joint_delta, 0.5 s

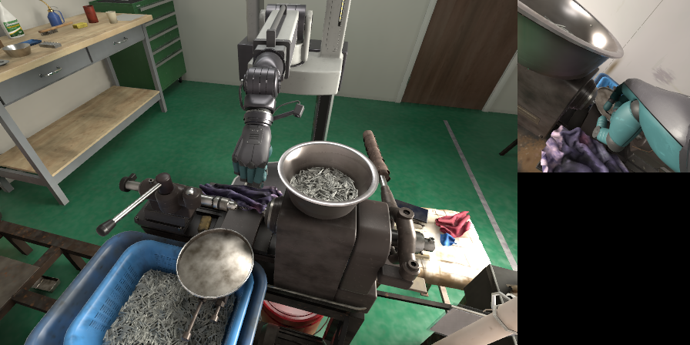R joints -5 88 18 1 -44 3, 680 76 210, 13 5 -99, 99 4 13, 1, tips 18 34 104, 18 62 104, 7 37 86, -9 31 79, -18 32 70. Torso joints 662. Camera 1112 196 641, -73 -21 -66, -26 96 -1

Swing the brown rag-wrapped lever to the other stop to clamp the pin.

R466567502425282550501t500500500i500500500m500500500r500500499l500500501
